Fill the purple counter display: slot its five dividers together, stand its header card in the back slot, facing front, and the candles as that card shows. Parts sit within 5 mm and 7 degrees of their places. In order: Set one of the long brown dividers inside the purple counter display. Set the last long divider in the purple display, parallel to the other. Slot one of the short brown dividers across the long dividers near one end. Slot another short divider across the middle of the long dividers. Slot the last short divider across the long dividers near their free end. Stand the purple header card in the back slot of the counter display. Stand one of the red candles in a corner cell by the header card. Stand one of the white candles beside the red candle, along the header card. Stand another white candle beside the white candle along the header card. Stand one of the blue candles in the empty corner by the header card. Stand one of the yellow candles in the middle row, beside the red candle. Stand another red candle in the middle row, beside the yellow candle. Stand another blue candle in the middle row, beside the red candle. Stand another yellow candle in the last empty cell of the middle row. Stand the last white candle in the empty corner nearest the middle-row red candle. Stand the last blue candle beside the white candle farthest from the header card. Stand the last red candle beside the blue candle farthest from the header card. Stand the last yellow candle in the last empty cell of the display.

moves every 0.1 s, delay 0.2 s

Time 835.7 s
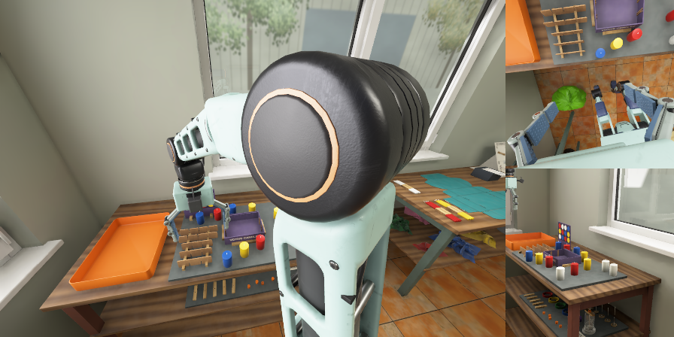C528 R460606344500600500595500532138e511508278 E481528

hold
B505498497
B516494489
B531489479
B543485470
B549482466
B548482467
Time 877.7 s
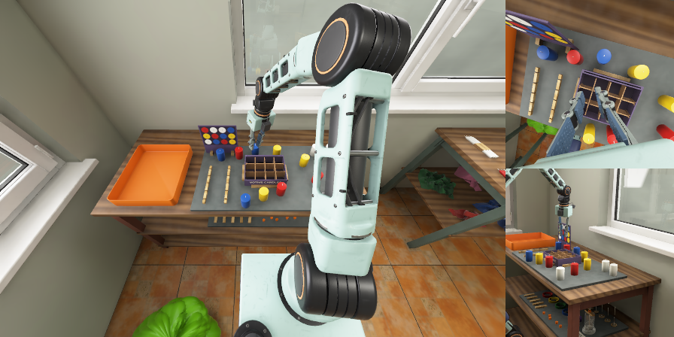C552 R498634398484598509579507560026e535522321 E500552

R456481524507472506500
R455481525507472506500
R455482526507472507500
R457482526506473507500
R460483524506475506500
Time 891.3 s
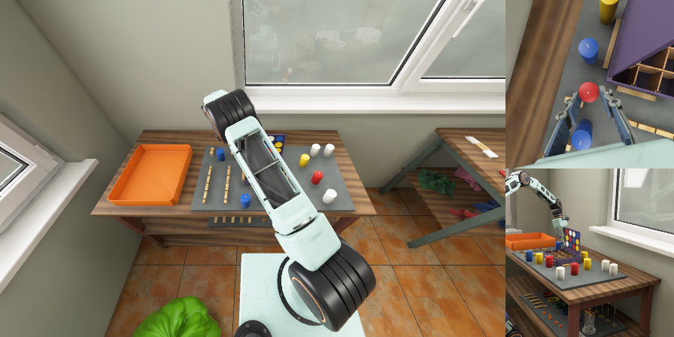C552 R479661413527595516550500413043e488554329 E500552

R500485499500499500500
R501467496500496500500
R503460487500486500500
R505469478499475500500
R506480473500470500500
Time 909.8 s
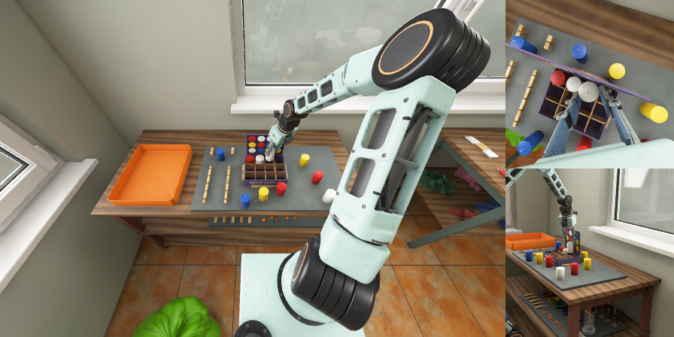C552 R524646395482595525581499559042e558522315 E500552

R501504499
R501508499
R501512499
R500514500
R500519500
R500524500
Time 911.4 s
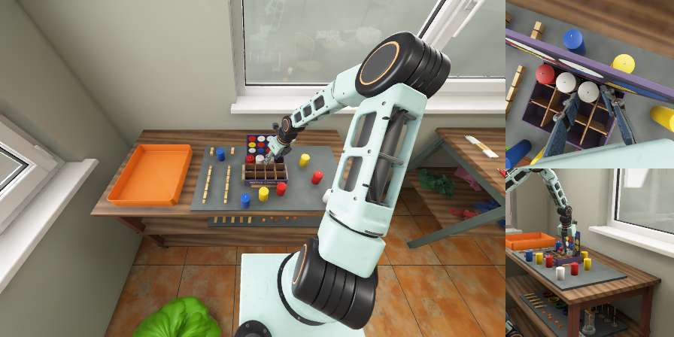C552 R524660395482595525581500559049e558529322 E500552

R500481501
R500463500
R500451500
R500447500
R500445501
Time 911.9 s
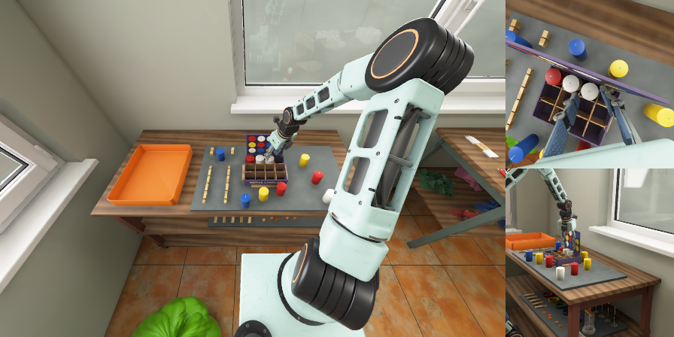C552 R524647395482595526581499559049e558522315 E500552

R499446500
R499446501500499500500e500485477
R498447503500496500505e501489482
R494462510499485500500
R487481519499474501500
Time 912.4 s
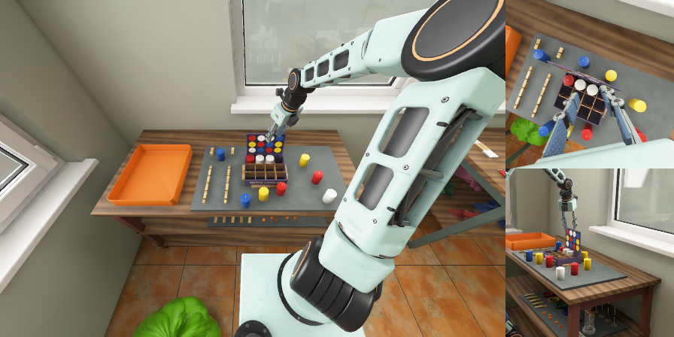C552 R524619395482595526580499560050e557513303 E500552

R484497525499468501500
R484507524500466500500
R484512523501466500500
R484513524501466500500
R484512524500467500500
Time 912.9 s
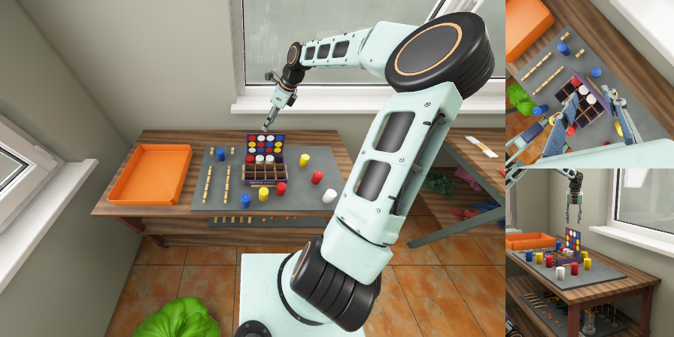C552 R517613406472595512539500592055e563523314 E500552

R483512523500467500500
R484517523501468500500
R486522522501469500500
R490535516501478500500
R494548509501488500500
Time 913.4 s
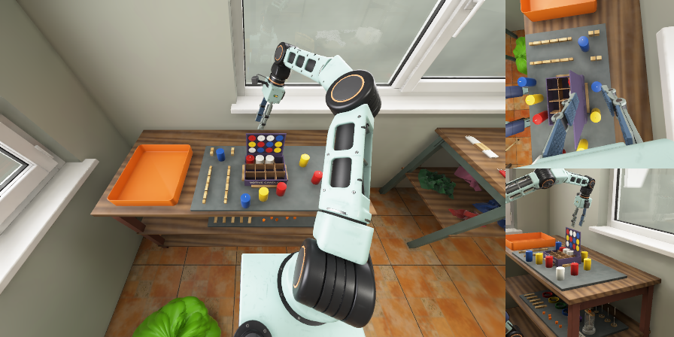C552 R508622419471595491472501596055e550555341 E500552

R499553504501495500500
R500550502
R500540501
R501529500
R501516500
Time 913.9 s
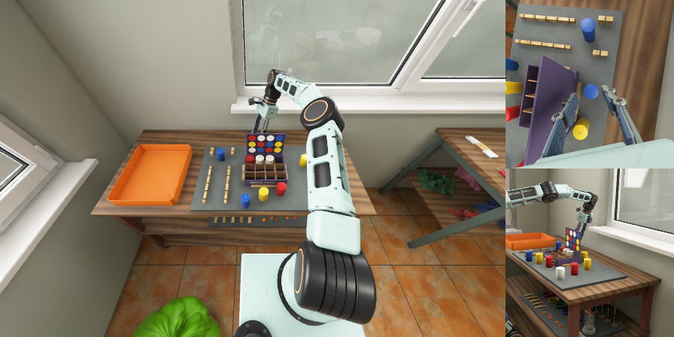C552 R507648422472595488461500592054e546570346 E500552

R500506501501500500500
hold
hold
hold
R502507500
R503515501
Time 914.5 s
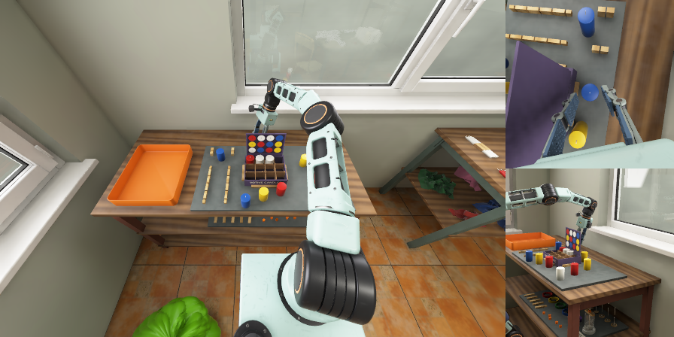C552 R507653422472595489461500592054e547571346 E500552

R502520501
R500518500500500500484
R499511499e502507501
R499506500e502506500
hold
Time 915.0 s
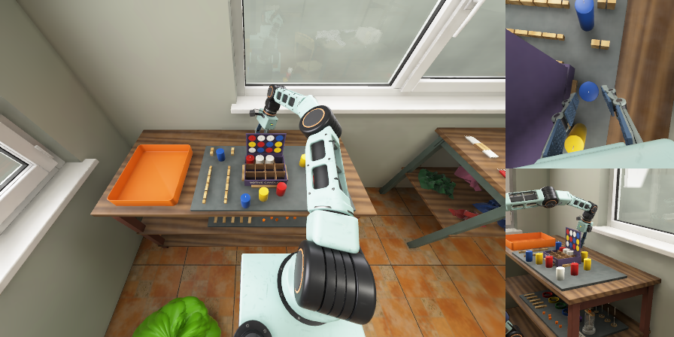C552 R508660422472595488461500592051e547576347 E500552

hold
hold
hold
hold
R501483501
R501464501
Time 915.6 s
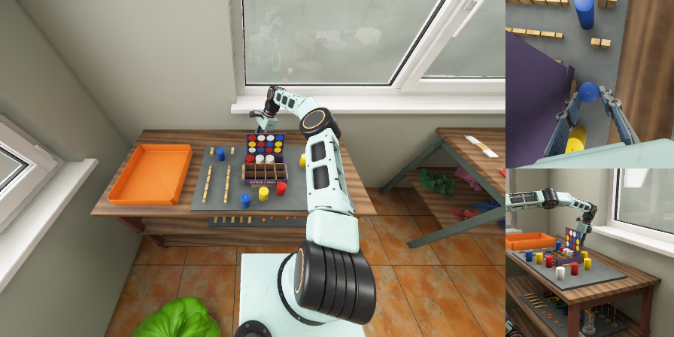C552 R507661422472595488461500592042e547576347 E500552

R500450500
R500448500
R500446500
R500445500
R499446500
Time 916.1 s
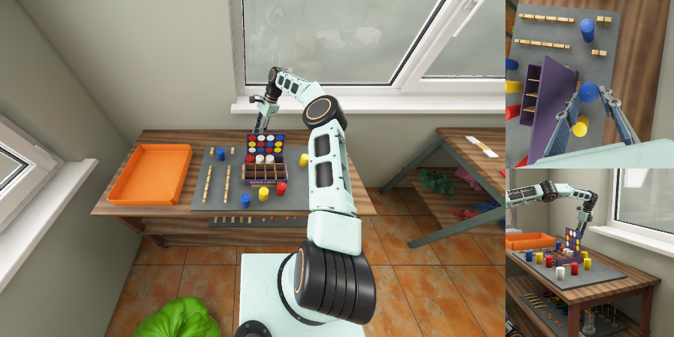C552 R508636422472595489462499592042e546564344 E500552

R499448499
R504452496500505500500
R509458493500511500500
R515470488500518500500e535464479
R518484484499523500500e543462471
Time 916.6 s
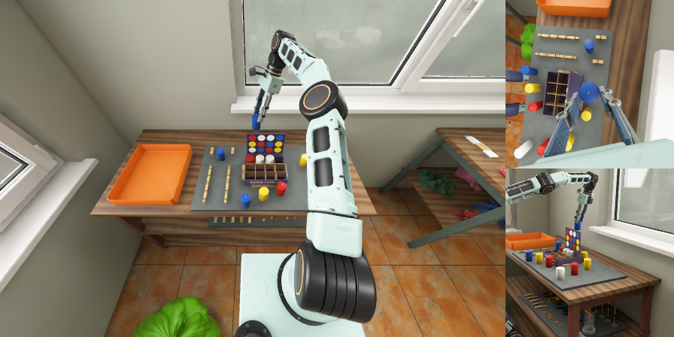C552 R509609421471595492469499595042e544552341 E500552

R522489481499527501500
R524488479500530501500
R526487477500532501500
R526487476499532500500
R526488477499533500500
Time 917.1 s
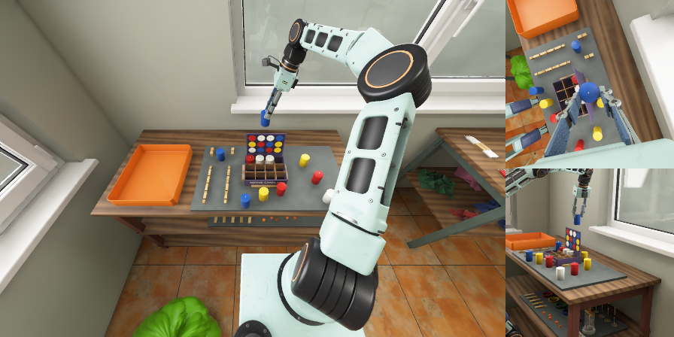C552 R521601410470595508521498598042e564530320 E500552

R525488477499532500500
R525488477499532500500
R525490478499532500500
R520505483499525500500
R510530491499512500500
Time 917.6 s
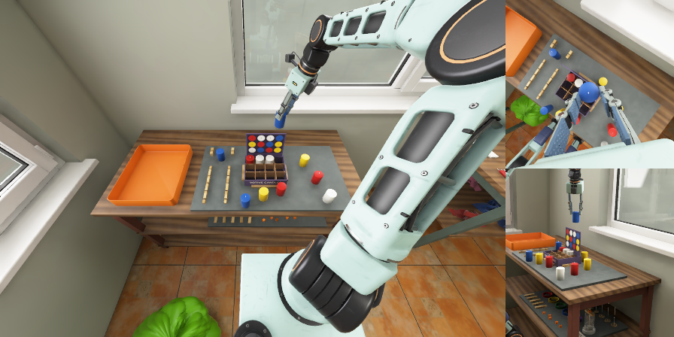C552 R534595397480595524574499568042e561511296 E500552

R502549499e510509511
R500555501500500500500e513513517
R500553499
R499553499
R500552500
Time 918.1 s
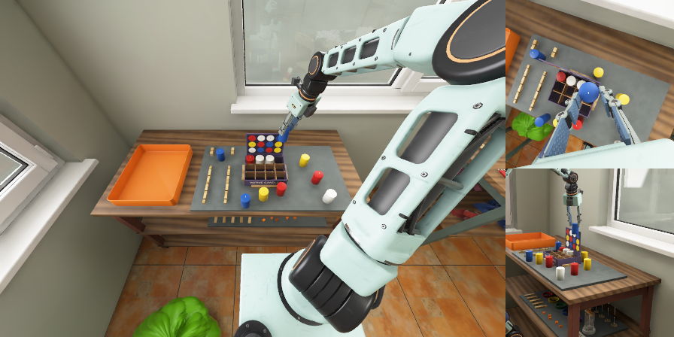C552 R537619395482595525581500559042e564514300 E500552

R500550499
R500543499
R500531499
R500518500
R500507500
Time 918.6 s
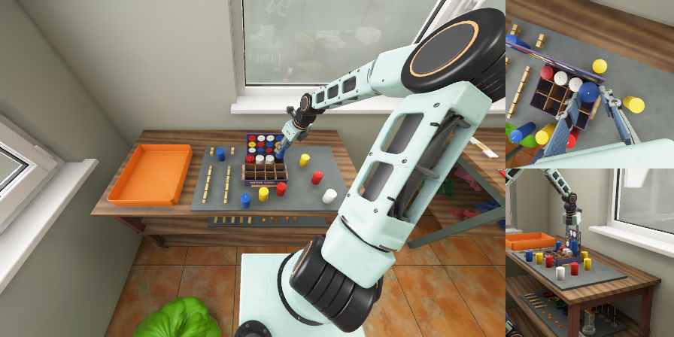C552 R537644395482595525581500559042e567523311 E500552

hold
hold
R500500500
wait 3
R500503500
R500507499
R500511499
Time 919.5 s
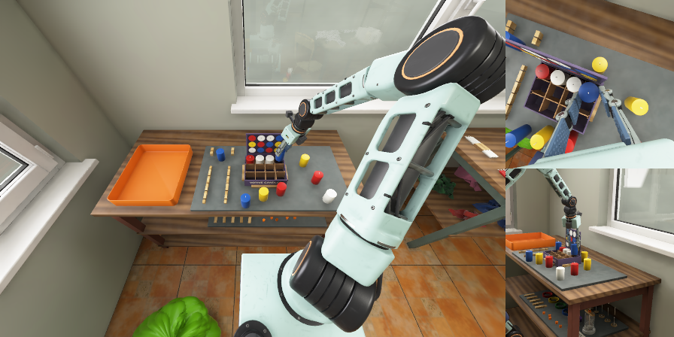C552 R537646395482595525581499559042e567524312 E500552

R500514500
R500519500
R500524500
R500522500
R500516500
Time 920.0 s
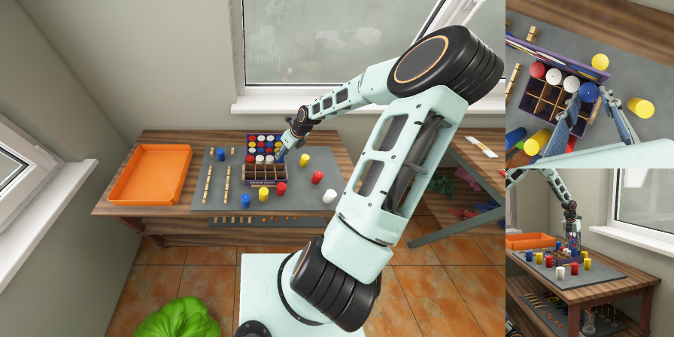C552 R537654395482595525581500559042e567528317 E500552

R500509499
hold
hold
R500501500499500500510
R500501500500500500507
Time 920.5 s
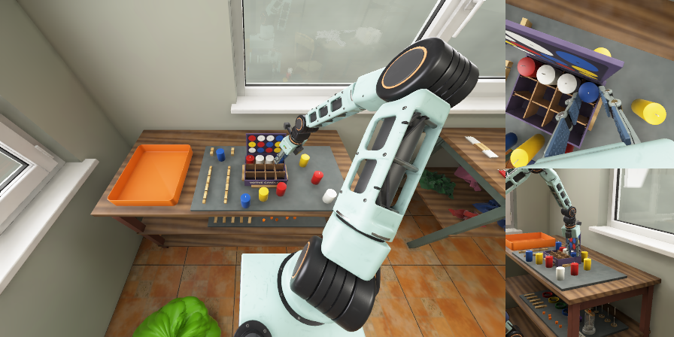C552 R537660395482595526581499559042e567531319 E500552

hold
hold
R499491499
R498475497499500499500
R494471486499499499505
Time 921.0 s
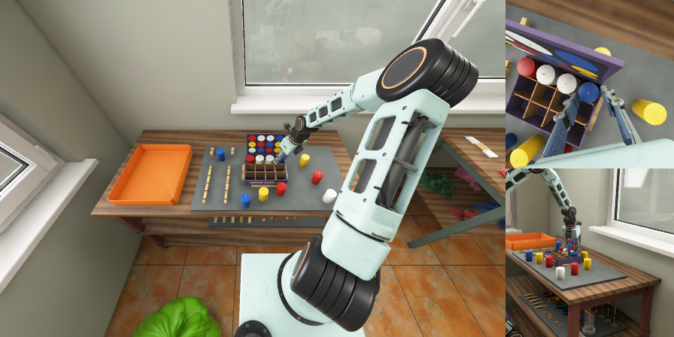C552 R537660395482595526581500559050e567530318 E500552

R487480470498497498500
R482491458496496497500
R479496455496496497500e485481483
R479499455496496497500
R480499455496496497500
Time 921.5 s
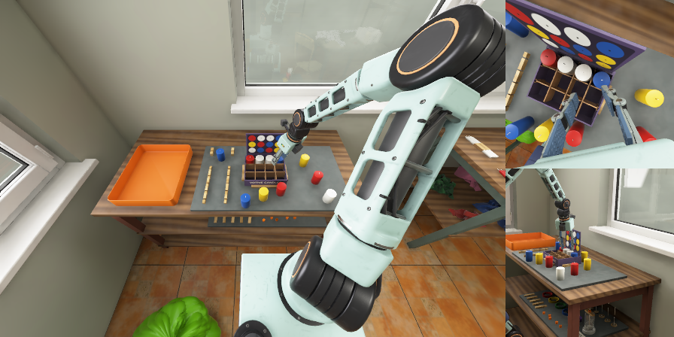C552 R530650381485596521578499563055e560518308 E500552

R479499454495495497500
R479499453495495497500
R481500458496496497500
R483500464497497498500
R488504474497498499500
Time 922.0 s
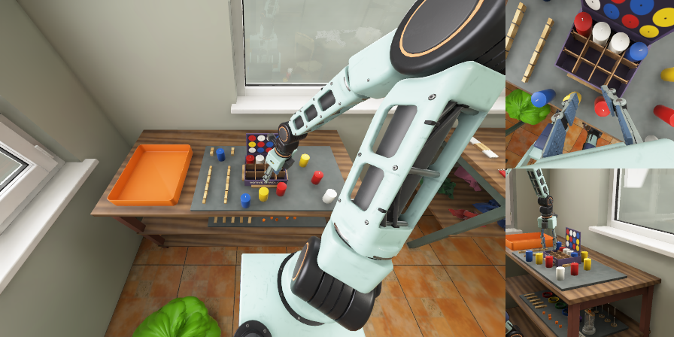C552 R519649356489598514573498569055e548509299 E500552

R494510487
R498512496499499500500
R500507499
hold
hold
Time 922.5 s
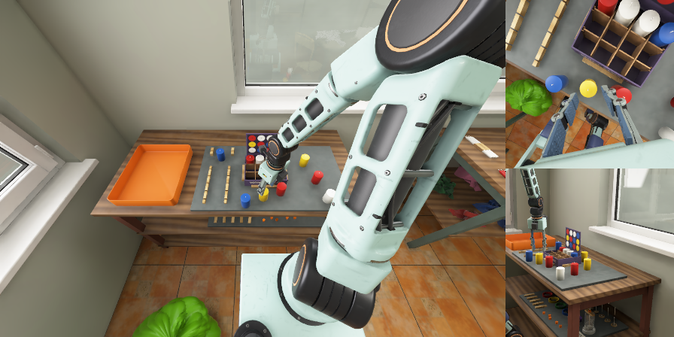C552 R514653347491599511571499571055e545509300 E500552

R500501500
hold
R500500500
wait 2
R498508501
R497516501
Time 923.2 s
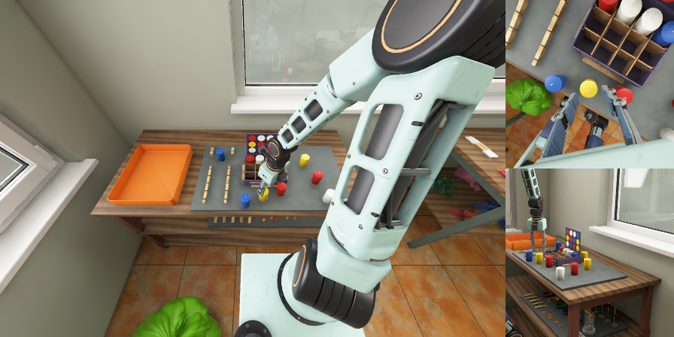C552 R514653347490599510570499571055e545509300 E500552

R498518501
R499517500500500500484
R500512500
R500506500
hold
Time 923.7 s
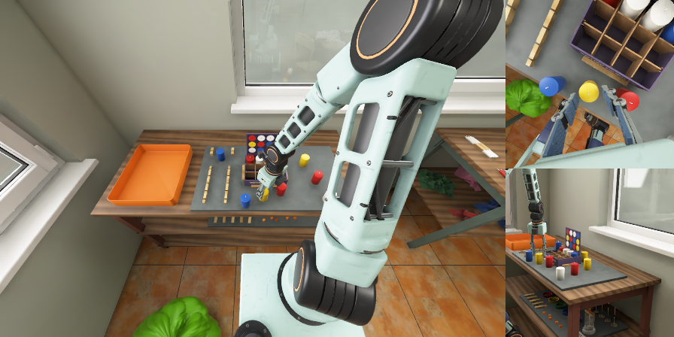C552 R513661347490599510570500571048e541513308 E500552

hold
R500483500
R499466503
R493460513
R486467526
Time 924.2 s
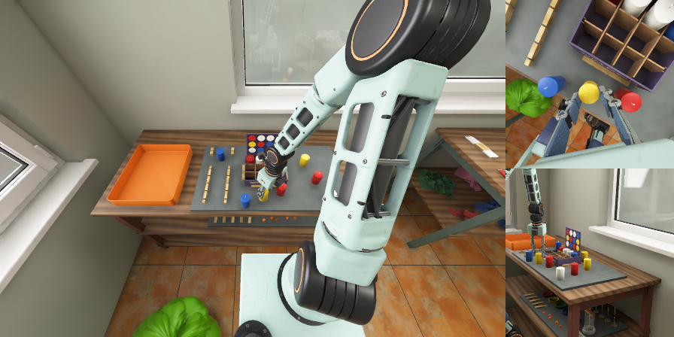C552 R513657347491599510570499571042e544510302 E500552

R480478538499500500500
R478489545
R479494549
R481494550
R485496543e498519525
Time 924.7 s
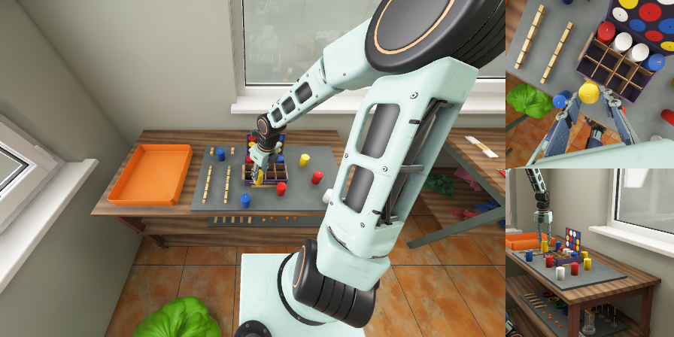C552 R505644365491599509570500571042e543513308 E500552

R488499534e498517521
R492506521
R496512509
R499510502
R501504500
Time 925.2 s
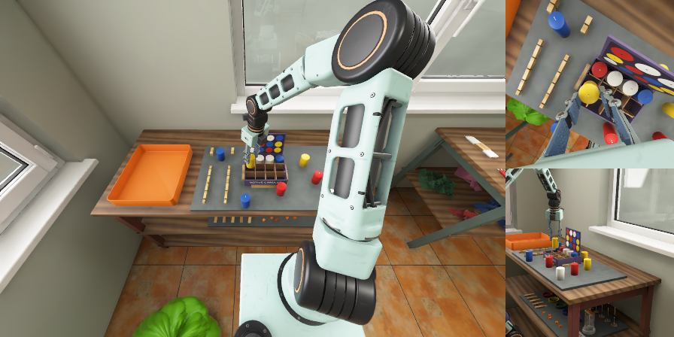C552 R498643383491599509571500571042e542521318 E500552

hold
hold
hold
R500503500
R499508501
R499512501
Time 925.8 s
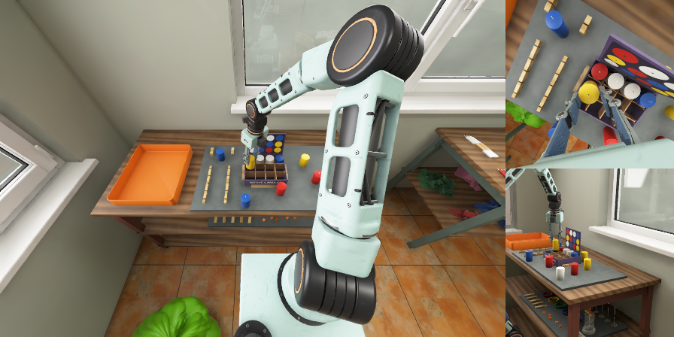C552 R498646384491599510571499571042e542522320 E500552

R500514500
R501519500
R501524500
R500523500
R500517499
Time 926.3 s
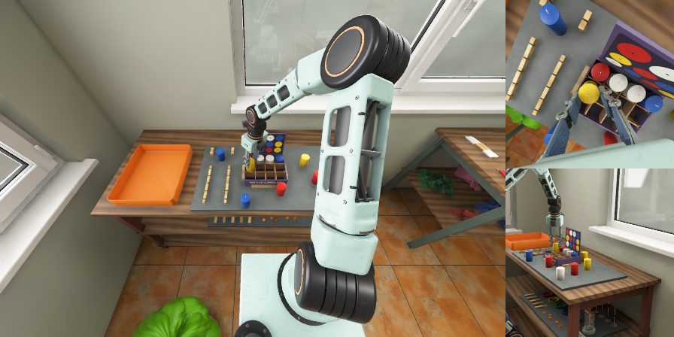C552 R498655384491599510571500571042e540527324 E500552

R500508500
hold
hold
R500502500500500500510
R500502500500500500507
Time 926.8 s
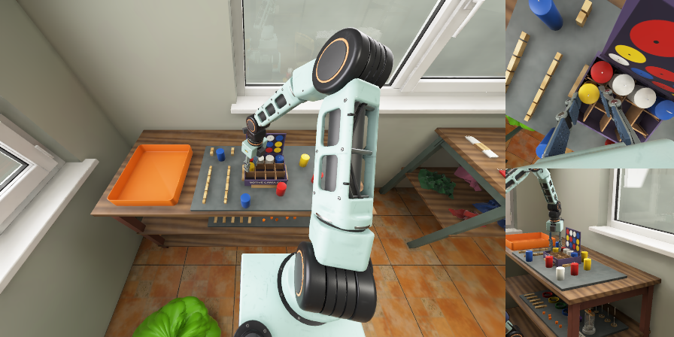C552 R498660384490599510571500571042e540529326 E500552

hold
hold
hold
hold
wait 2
R501490500
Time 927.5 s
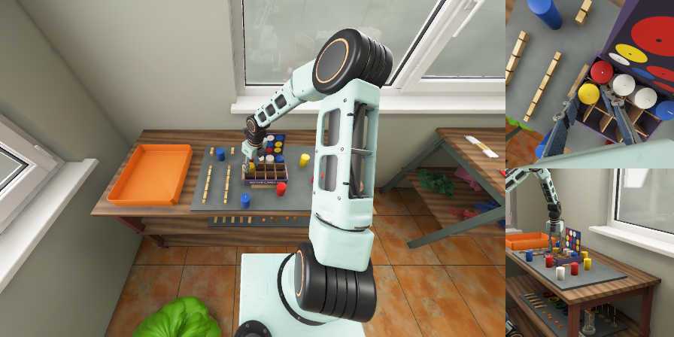C552 R498661384490599510571500571049e540529326 E500552

R502472500
R515468498500500500505
R536482495
R551495493
R555498492
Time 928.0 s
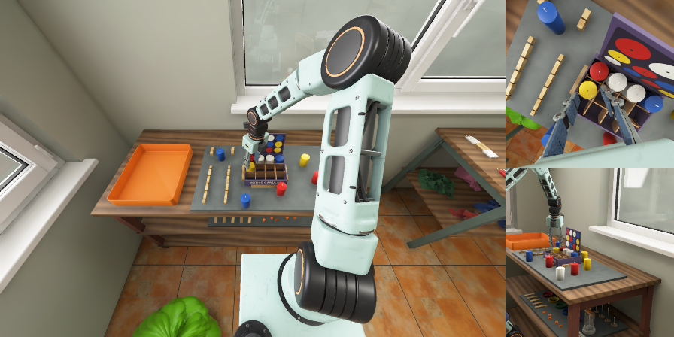C552 R503651384491599511571499571055e545523320 E500552

R556499492
R555499492e532498485
R554499492e531499484
R556499492e529500483
R554499493e526501483
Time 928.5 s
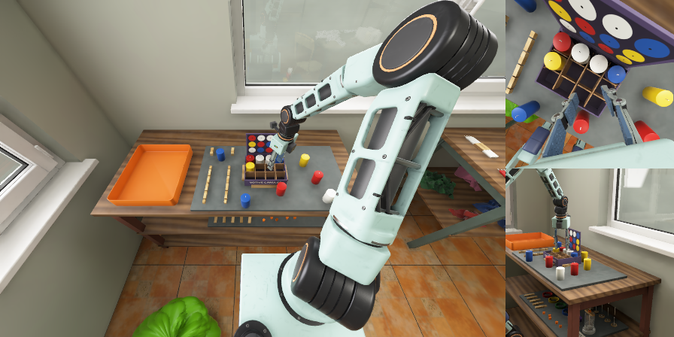C552 R533650379490599510571499571054e562520310 E500552

R555499493e526502483
R554499492e525503484
R555498492e525504483
R551499493
R546500494
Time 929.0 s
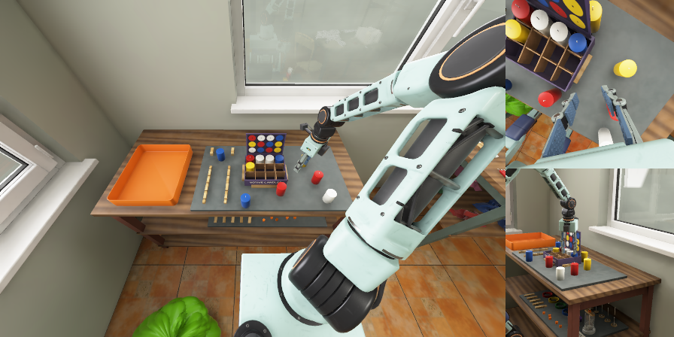C552 R563649374490599510571500571054e577522301 E500552

R535503495
R520510497
R507512499
R501507500
R500502500
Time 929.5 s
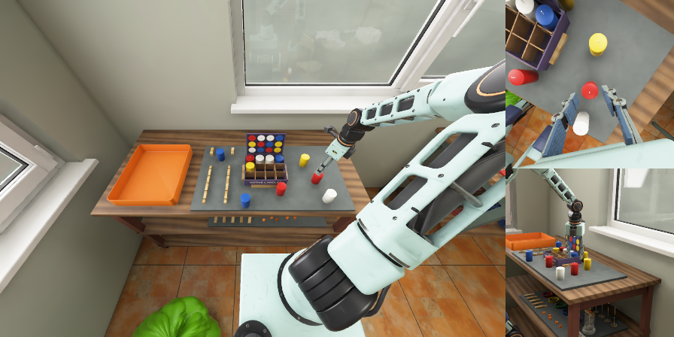C552 R582652371490599510571500571054e584526298 E500552

hold
hold
hold
R500505497
R499511495
R499513497
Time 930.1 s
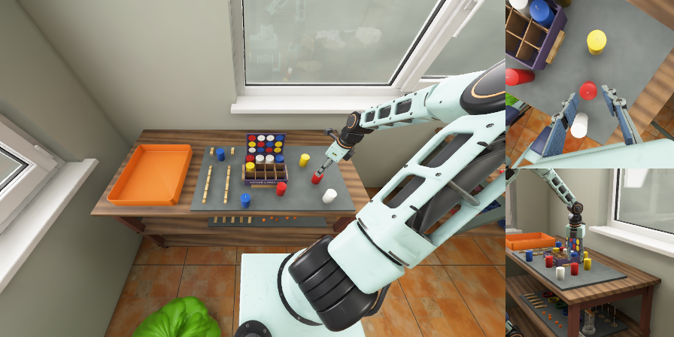C552 R582653371491599510571499571054e584526298 E500552

R500512499
R500512500
R500512500500500500484
R500509500
R501505500
